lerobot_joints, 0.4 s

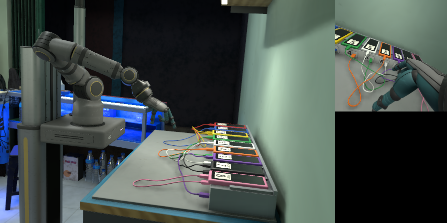R joints 118 53 97 133 111 -29 -131, 418 -138 1008, 14 33 -94, 92 -39 0, 61, tips 13 -11 103, 13 89 104, 5 36 62. Torso joints 586. Base. Camera 612 -1247 1250, -16 97 -17, 98 17 6
{"j1.pos": 118.3, "j2.pos": 53.3, "j3.pos": 96.7, "j4.pos": 132.9, "j5.pos": 110.6, "j6.pos": -29.5, "j7.pos": -131.3, "grip.pos": 76, "thumb_x.pos": 12.7, "thumb_y.pos": -10.8, "thumb_z.pos": 103.1, "index_x.pos": 13.2, "index_y.pos": 89.1, "index_z.pos": 103.8, "middle_x.pos": 5.2, "middle_y.pos": 36.4, "middle_z.pos": 62.1, "t1.pos": 586.0, "forward.pos": 0.0, "left.pos": 0.0, "turn_left.pos": 0.0}

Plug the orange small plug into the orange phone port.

{"j1.pos": 125.7, "j2.pos": 66.1, "j3.pos": 103.8, "j4.pos": 134.0, "j5.pos": 118.3, "j6.pos": -41.5, "j7.pos": -151.1, "grip.pos": 75, "thumb_x.pos": 12.1, "thumb_y.pos": -10.6, "thumb_z.pos": 103.4, "index_x.pos": 13.2, "index_y.pos": 89.4, "index_z.pos": 104.2, "middle_x.pos": 5.4, "middle_y.pos": 36.7, "middle_z.pos": 61.7, "t1.pos": 586.0, "forward.pos": 0.1, "left.pos": 0.0, "turn_left.pos": 0.0}
